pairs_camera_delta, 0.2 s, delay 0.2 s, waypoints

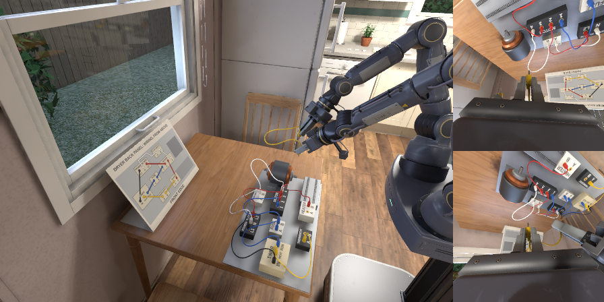R 306 -78 1066, -56 75 35, 19 53 -82, 10. L 285 -3 1013, -44 37 82, -74 38 -56, 11. Base. Camera 837, 2 -83 -56

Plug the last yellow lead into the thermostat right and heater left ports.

R: position x=+11 y=+97 z=-30 rotation rx=-0.3 ry=-6.1 rz=-0.9 grip=-10 | L: position x=+7 y=+53 z=-77 rotation rx=-0.9 ry=-5.2 rz=-4.6 grip=-11 | base forward=+1 left=+0 turn_left=+0.0
